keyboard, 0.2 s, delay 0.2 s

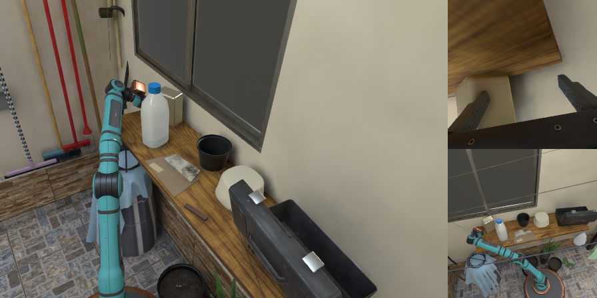R -302 885 1529, 82 50 28, -32 0 95, 109. Camera 2133, 7 60 80, 99 -11 0

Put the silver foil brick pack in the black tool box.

> d8 f1 s13 e2
